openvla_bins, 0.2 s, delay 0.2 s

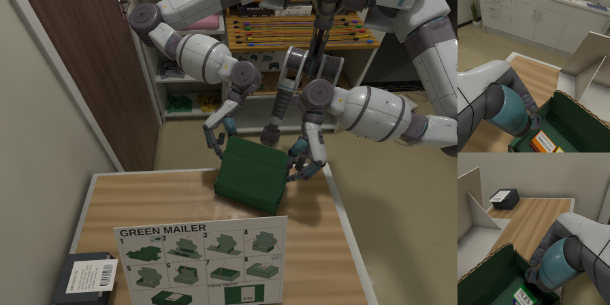R -16 2 846, 18 96 23, -98 19 0, 0, tips 22 46 152, 25 66 155, 8 54 89. L 184 67 796, -58 70 42, -57 -72 40, 0, tips 22 -48 153, 25 -68 155, 9 -54 90. Base. Camera 818, 1 -61 -79

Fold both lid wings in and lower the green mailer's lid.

133 129 129 124 131 130 1 128 128 128 128 128 128 128 128 127 124 126 131 127 125 128 0 128 128 128 128 128 128 128 128 126 128 128 128
